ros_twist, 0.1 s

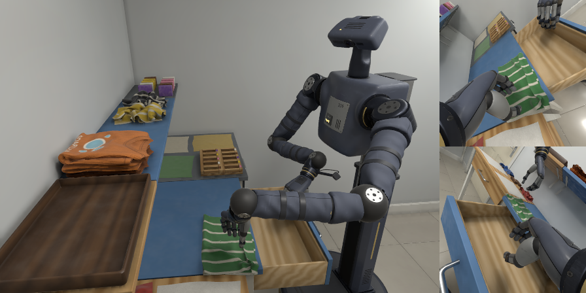R 293 65 831, 25 9 -96, 84 48 26, 36, tips 15 21 124, 21 73 125, 4 72 125, -13 72 122, -27 74 109. L 578 263 917, 3 2 -100, 10 99 3, 35, tips 15 -22 124, 21 -72 125, 4 -72 126, -12 -73 122, -28 -75 109. Base. Camera 795 971 1556, -20 -89 -41, -97 23 -2

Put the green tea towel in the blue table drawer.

right_twist: {linear: {x: 0.126, y: 0.052, z: 0.037}, angular: {x: -0.21, y: 0.20, z: 0.65}}
right_gripper: {position: 0.036}
right_thumb: {thumb_x: 0.000, thumb_y: 0.000, thumb_z: 0.000}
right_index: {index_x: 0.000, index_y: 0.000, index_z: 0.000}
right_middle: {middle_x: 0.000, middle_y: 0.000, middle_z: 0.000}
right_ring: {ring_x: 0.000, ring_y: 0.000, ring_z: 0.000}
right_little: {little_x: 0.000, little_y: 0.000, little_z: 0.000}
left_twist: {linear: {x: 0.058, y: -0.070, z: -0.029}, angular: {x: -0.07, y: -0.04, z: 0.00}}
left_gripper: {position: 0.035}
left_thumb: {thumb_x: 0.000, thumb_y: 0.000, thumb_z: 0.000}
left_index: {index_x: 0.000, index_y: 0.000, index_z: 0.000}
left_middle: {middle_x: 0.000, middle_y: 0.000, middle_z: 0.000}
left_ring: {ring_x: 0.000, ring_y: 0.000, ring_z: 0.000}
left_little: {little_x: 0.000, little_y: 0.000, little_z: 0.000}
cmd_vel: {linear: {x: 0.000, y: 0.000}, angular: {z: 0.00}}
